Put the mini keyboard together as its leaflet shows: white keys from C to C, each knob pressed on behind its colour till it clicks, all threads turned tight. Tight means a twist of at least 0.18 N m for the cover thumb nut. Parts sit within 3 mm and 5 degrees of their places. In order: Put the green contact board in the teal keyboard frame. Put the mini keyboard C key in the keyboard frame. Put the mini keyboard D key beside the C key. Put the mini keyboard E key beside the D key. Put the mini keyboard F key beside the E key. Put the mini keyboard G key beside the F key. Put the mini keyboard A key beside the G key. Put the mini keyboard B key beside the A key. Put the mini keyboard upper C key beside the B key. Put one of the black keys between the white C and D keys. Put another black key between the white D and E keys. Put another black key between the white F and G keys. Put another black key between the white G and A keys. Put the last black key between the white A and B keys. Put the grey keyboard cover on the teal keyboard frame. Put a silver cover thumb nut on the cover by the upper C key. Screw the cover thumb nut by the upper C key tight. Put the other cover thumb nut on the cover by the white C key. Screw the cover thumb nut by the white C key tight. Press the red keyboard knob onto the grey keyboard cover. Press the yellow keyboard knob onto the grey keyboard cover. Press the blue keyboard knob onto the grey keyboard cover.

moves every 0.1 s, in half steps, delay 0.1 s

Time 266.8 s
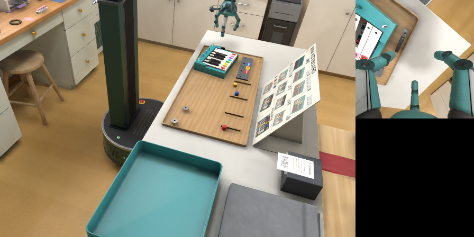C541 R576669639503599510530490595096t500444653i549528653m451528652e517606628

hold
R496518508 B500500500
R493538513
R496548511
R498550504
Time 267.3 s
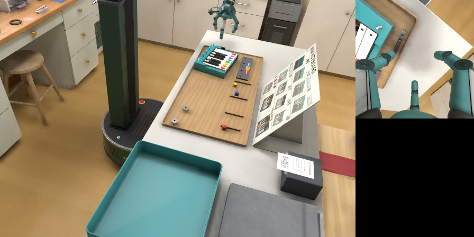C541 R575676640503599510530490595096t500444653i549528653m451528652e518606629

R500546500
R500538500
R500528500
R500518500
R504508499
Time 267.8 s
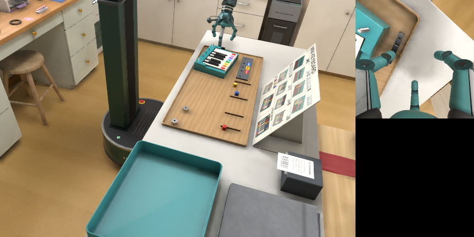C541 R575685640503599510530490595096t500444653i549528653m451528652e520604630

R512504498
R522504498
R526504497
R527504496
R526504497
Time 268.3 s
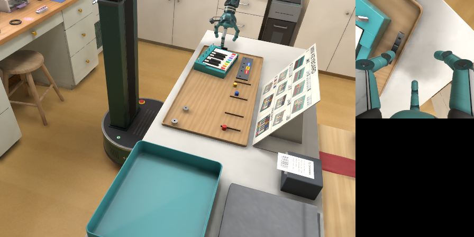C541 R580685640503600509530491595096t500443653i549528653m451528652e527600631

R522504498
R516502497t500501500
R509500498
R504498499
hold
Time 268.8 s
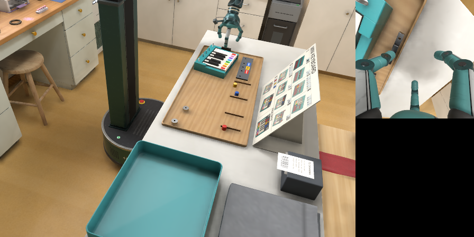C541 R584685639503600510530490595096t500444653i549528653m451528652e530598632

hold
R500472497t500502500i498499500m503499500
R498448491498500501500t500508500i493496500m507496500
R491456461490500503500t500512500i490494500m511494500
R486478434484498505500t500512500i490494500m510494500
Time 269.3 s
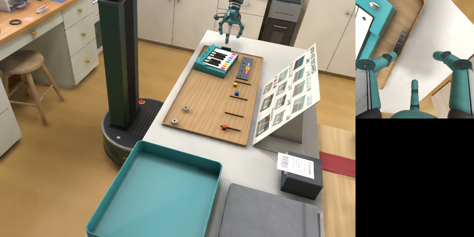C541 R583678635502600507530493595082t500451653i543525653m457525652e526601630

R487510446488500504500t500512500i490494500m510494500
R494532474494500502500t500512500i489494500m510494500
R498524491496500501500t500512500i489494500m510494500
R500508497t500512500i489494500m510494500
Rt500505500i495497500m506497500
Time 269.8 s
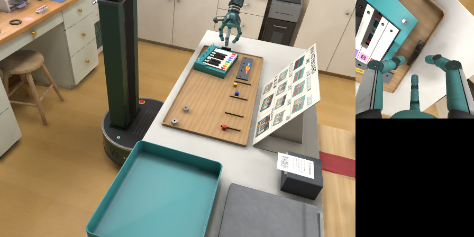C541 R581681628500600500530500595045t500471653i527516653m472516652e526601628

Rt500504500i495497500m504497500
R498498501499500498500t500503499i496498499m503498499
R498500504489498496500t500502500i498499500m502499500
R495502507482498494500t500504498i495497498m505497498
R495512507486498496500t500508497i490494496m510494496
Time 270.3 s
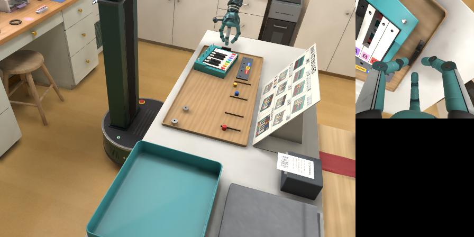C541 R581681628503600493529506595034t500476652i522513652m478513652e525601630

R497526503t500499500i500500501m500500501
R500534500t500496502i503502502
R502536499
R502528499
R500518500
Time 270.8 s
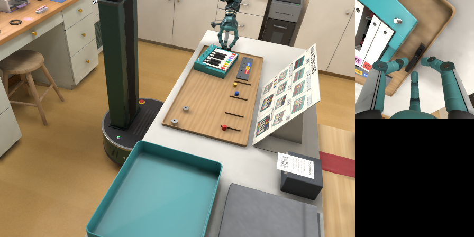C541 R581689628503600491529508595033t500475653i521512653m478513653e532597633

hold
hold
hold
hold
Rt500503500i497498500m503498500
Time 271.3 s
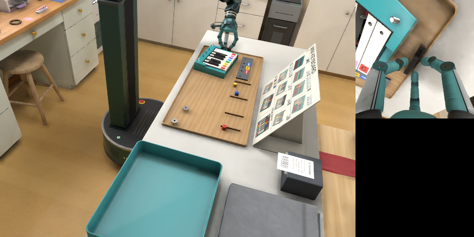C541 R580690628504600491529508595034t500475653i521512653m478513653e533596633

Rt500509500i495497500m508495500
Rt500508500m505497500
Rt500506500i495497500m505497500
Rt500504500i495497500m504498500
Rt500506497i493496496m508495496
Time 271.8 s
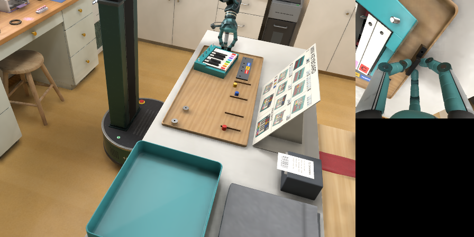C541 R580690628503600491529508595019t500483653i516509653m485509653e533596633

Rt500512494i487492492m515492491
Rt500514492i486492490m515491490
Ri490494494m511493494
Rt500517491i490494495m511493494
R500500500i490493494m511493493
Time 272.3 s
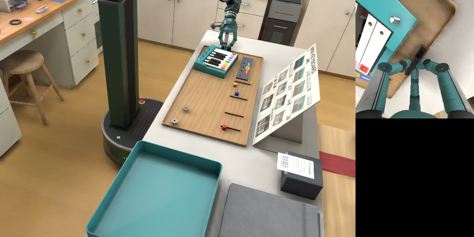C541 R580690628503600491529508595010t500483653i510506649m490505650e533596633

Rt500518491i490493494m511492493
Rt500517491i491493494m511492493
R500496500i491492494m510492493
R500476500i492492494m510491493
R499452498i492492494m510491493
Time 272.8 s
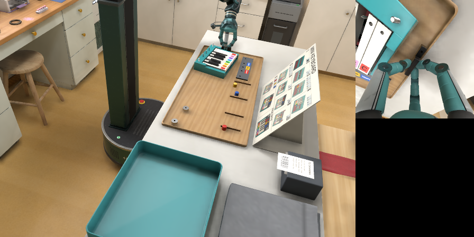C541 R581688628503600491529508595010t500483652i510506650m491505650e530598632

R497430490500502500500t500518491i492491494m509491493
R491418476500506500500i492491494m509490493
R479440445500512500500i493491494m509490493
R469472414500518500500t500518490i493490494m509490493
R468494403498518501500i493490494m508489493
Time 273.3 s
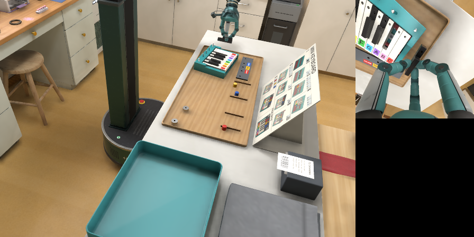C541 R576673617503600491537507593010t500483652i510506650m491505650e518606624

R471506413498518501500i494490494m508489493
R479520440500512500500i494490495m508489493
R489528470500506500500i494490495m507489493
R497522490i495490495m507489493
Ri495489495m507489494
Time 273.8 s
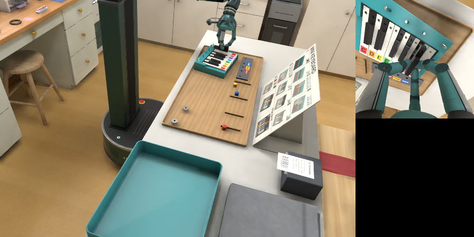C541 R572677603502600491545507589010t500483652i510506649m491505650e514608619

R500500500t500519490i495489495m507488494
Ri495489495m506488494
Ri496489495m506488494
R497508497502500499500i496489495m506488494
R495516497505500496500i496489496m506488495
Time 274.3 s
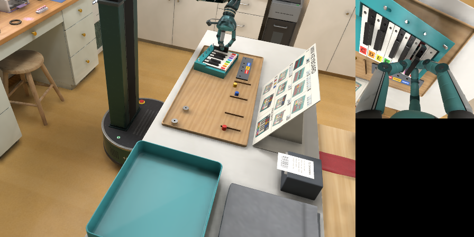C541 R572678603502600491545507589010t500483652i510506649m490505650e514608619

R495518497505500496500t500519489i497489496m505488494
R499516498i497489496m505488494
R499510498i497489496m505488494
Ri497489496m505488495
Ri497489496m504487495
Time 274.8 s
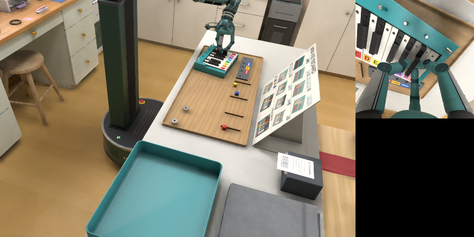C541 R571681602504600493545504589010t500483652i510506650m490506650e513609618

Ri497489496m504487495
R500500500t500516492i496494497m505493496
Rt500506497i499497499m501496499
Rt500499500i501500500m499500500
Rt500499500i501501500m499501500
Rt500499500i502501500m498501500
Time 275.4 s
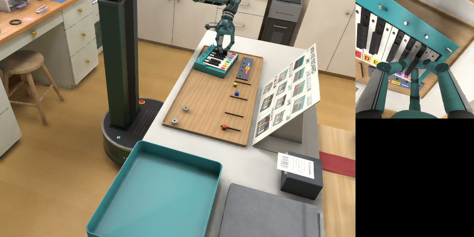C541 R571681602504600493545504589012t500481652i510506650m490506650e513609618

Rt500499499i502501500m498501500
Rt500498499i503502500m497502500
hold
hold
Ri503502501m496502501
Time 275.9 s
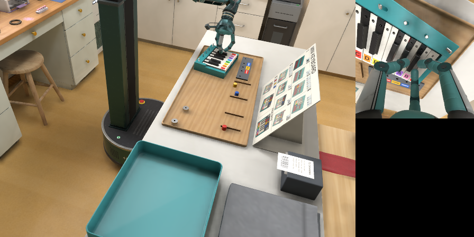C541 R571681602504600493545504589019t500478652i514508650m487508650e513609618

Rt500500501i504502502m496502502
Ri504502502m496502502
Ri503502502m497502502
R500498503500498500500t500498500i504502501m496502501
R499482511500492500500t500492500i508505501m492505501
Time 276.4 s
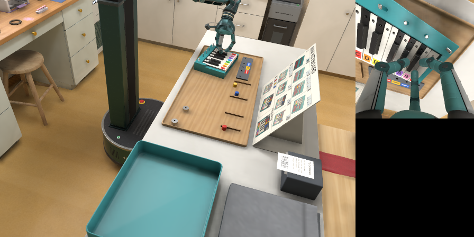C541 R571681602504600493545504589026t500478653i518510652m482511652e513609618

R498466523501482502500t500487500i512507500m488507500
R496472552501458502500t500484500i515509500m485509500
R495486583503434503500t500483500i516509500m484509500
R492496599503420503500t500482500i516509500m484509500
R492498604504416505500t500482500i516509500m484509500
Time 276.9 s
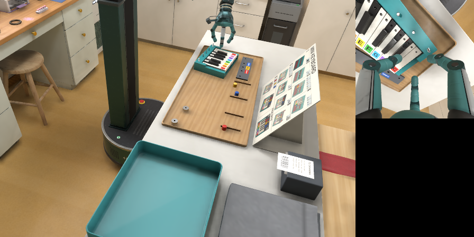C541 R570676619504600496500504600074t500454653i539522652m461523653e504611622

R493500606504416505500
R495500605503418503500i507504500
R494500597503424503500
R495500586503432503500
R496500568503446503500
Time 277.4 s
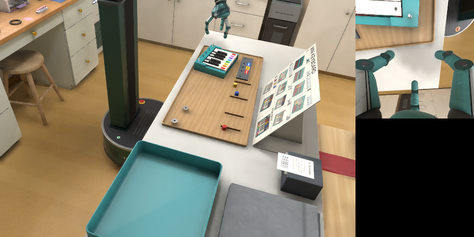C541 R568675646501600499432501573099t500442653i550529653m450529653e499612626

R497500551503460503500
R499502527501478502500
hold
R500500500
hold
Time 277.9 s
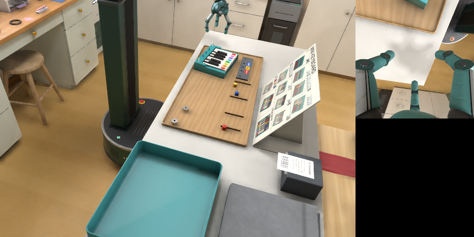C541 R567676653500600500419500559099t500442653i550529653m450529653e499612627

hold
B492500495
B477500485
B462501475
B453501469
R488494502 B450501467
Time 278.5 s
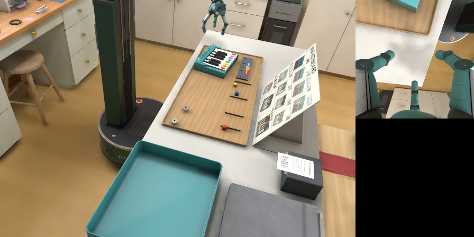C541 R559676651499600500423499563099t500442653i550529653m450529653e485612629

B454501469
B465501476
B480500487
B494500495
B501500491
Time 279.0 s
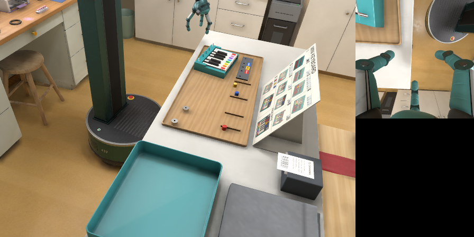C541 R541675649500600500428500570099t500442653i550529653m450529653e471612632

B501500481
B500500470
B500500461
B500500453
B500500445
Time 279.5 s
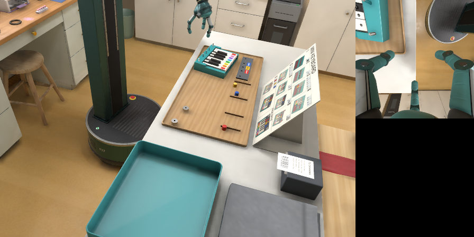C541 R543675638500600500436500577099t500442653i550529653m450529653e471612628

R503502497 B500500438
B500500432
B500500428
R497498500 B500500425
B500500422
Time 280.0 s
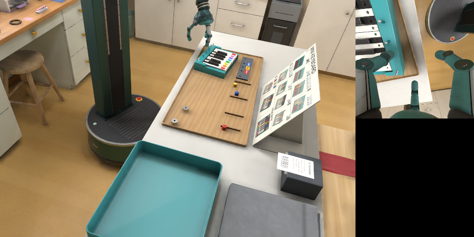C541 R542676610500600500457500590099t500442653i550529653m450529653e468612619

B500500420
B500500421
B500500423
B500500426
B500500429
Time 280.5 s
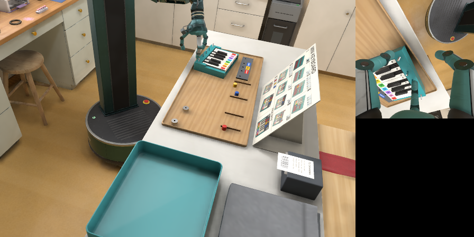C541 R530676580500600500486500599099t500442653i550529653m450529653e463612610

B500500435
R500500500 B500500441
B500500449
B500500457
B500500466
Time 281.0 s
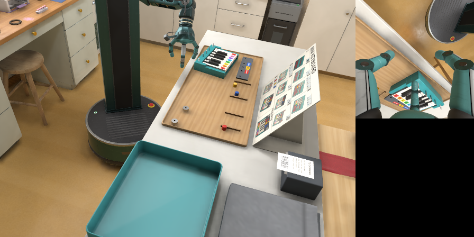C541 R516676560500600500509500600099t500442653i550529653m450529653e457612605

R501500502 B500500475
B500500485
R501500502 B501500495
B506500507
B516501520
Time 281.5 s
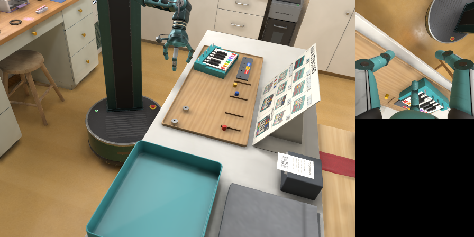C541 R511676554500600500515500599099t500442653i550529653m450529653e456612603

B526501534
R503502495 B535502544
B544502553
B551503561
B556504568
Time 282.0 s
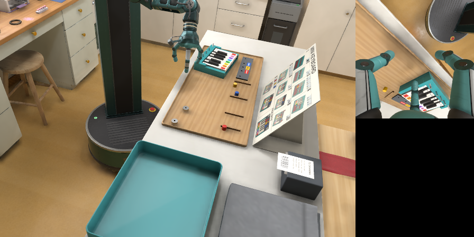C541 R527675550500600500499500600099t500442653i550529653m450529653e467612587

R503502500 B559504573
B560504573
B559504573
R501500502 B557504571
B553504566
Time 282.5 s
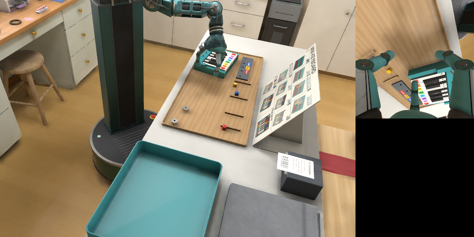C541 R557676548500600500471500596099t500442653i550529653m450529653e489612567

B547503558
B540502547
B532502537
B522501526
R496498501 B511501513
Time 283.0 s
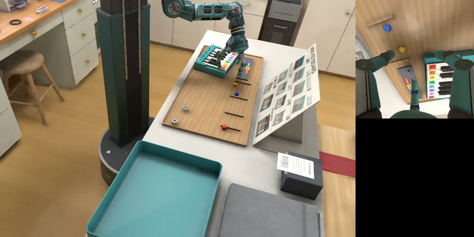C541 R578676552500600500453500588099t500442653i550529653m450529653e505612558

R494498499
hold
hold
hold
hold
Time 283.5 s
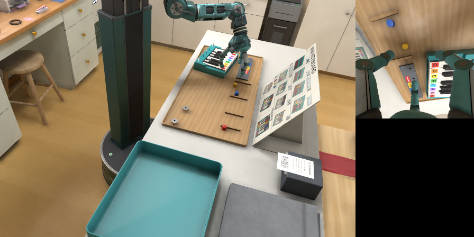C541 R579675552500600500452500588099t500442653i550529653m450529653e506612557

hold
hold
hold
R513498526500482500500 B500500500
R529500551500462500500
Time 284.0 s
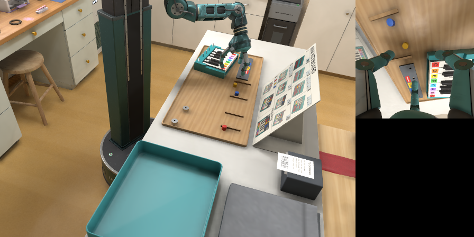C541 R579676553500600500451500587099t500442653i550529653m450529653e506612558

R547500578500442500500
R558502594500428500500
R556504598500428500500
R550510588502436499500
R534524558502456499500
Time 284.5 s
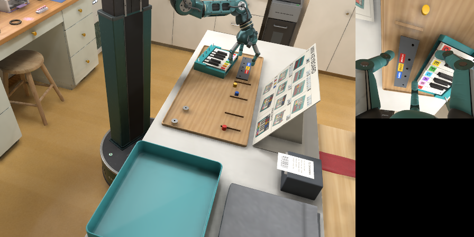C541 R593677576499600499411500545099t500442653i550529653m450529653e516608565

R514534527502478499500
R503524507
R501508502
hold
hold
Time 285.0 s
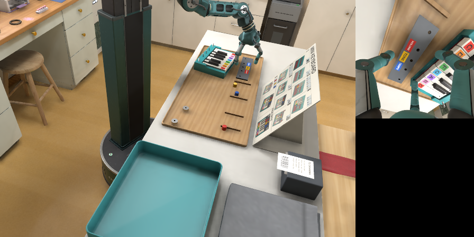C541 R596682581500600500405500531099t500442653i550529653m450529653e519607566

R505502506498500491500
R509506511496502483500
R503522507497502487500
R501536502
R501542502
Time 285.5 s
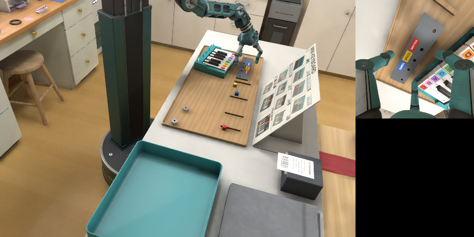C541 R597685583508600498405508531100t500442653i550529653m450529653e518607567

R503538500
R500528500
R500518500
hold
R497504500
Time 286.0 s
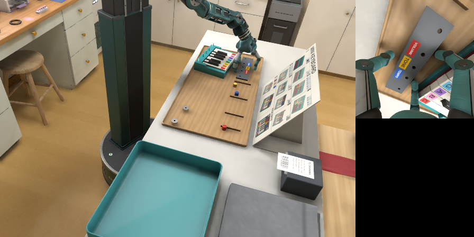C541 R598693583508600498405508531100t500442653i551529652m450529653e523605569

hold
Rm499501500
Rt500503500i497498501m502499500
Rt500509500i492496500m507496500
Rt500511500i489494500m510494500
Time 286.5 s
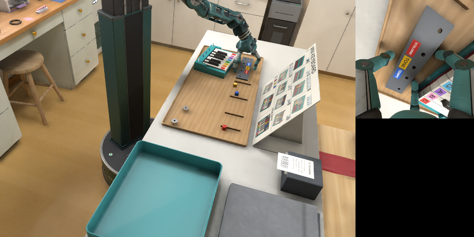C541 R598693583508600498405508531099t500442653i551529652m450529653e523605569

Rt500510500m510494500
Rt500511500i489494500m510494500
Rt500512500i490494500m510494500
Rt500512500i490494501m511494500
Rt500506500i490494501m510494500
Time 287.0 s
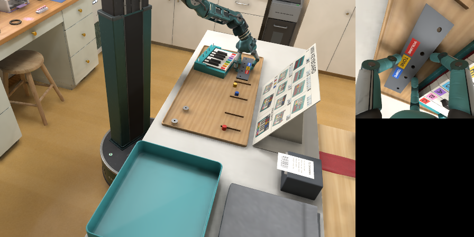C541 R597693583508600498405508531067t500461653i538522652m464521653e522605569

Rt500504498i496498499m504497498
Rt500511496i489494496m511494496
Rt500518494i482490493m517490493
Rt500519495i482490494m518490494
hold
